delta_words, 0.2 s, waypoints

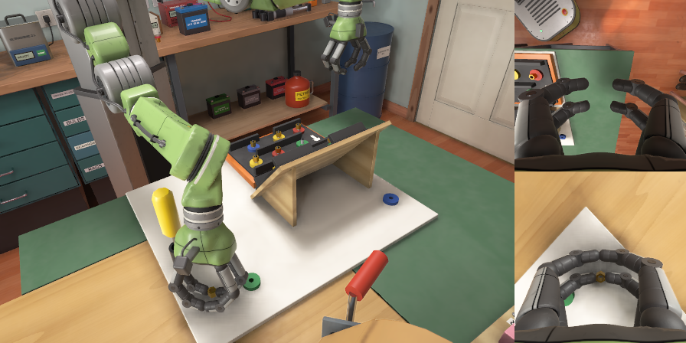R -119 513 346, -7 95 -30, -98 0 21, 0, tips 18 -7 131, 18 6 131, -18 14 130, -18 -14 131. L 220 373 969, 0 100 0, 86 0 51, 30, tips 18 23 131, 18 -23 131, -18 -22 130, -18 23 131. Base. Camera 529, -4 59 81, 100 7 0

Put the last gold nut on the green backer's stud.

R up 10t500499499i500496497m500497498r500504498 L right 0 open 1t500500500i500500501m500499501r500500501 B500500500
